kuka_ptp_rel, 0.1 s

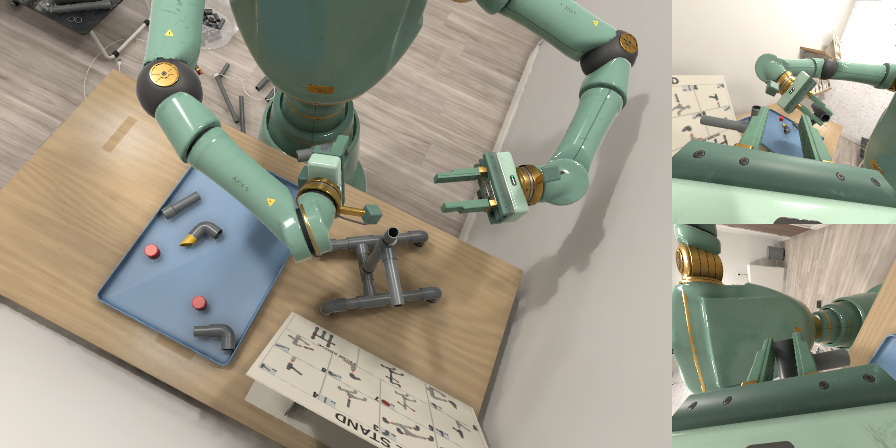R joints 93 4 -93 58 -75 132 -77, 397 37 267, -89 29 -35, 40 15 -90, 25. L joints 68 71 -68 103 -22 58 -113, 490 202 315, 17 -98 0, -98 -17 0, 42. Torso joints 290. Base. Camera 802 -47 921, -37 11 -92, -3 99 12

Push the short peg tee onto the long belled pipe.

R: PTP_REL {A1 -0.60, A2 0.55, A3 2.04, A4 0.22, A5 3.58, A6 -3.71, A7 10.91}
R: GRIP(0.0)
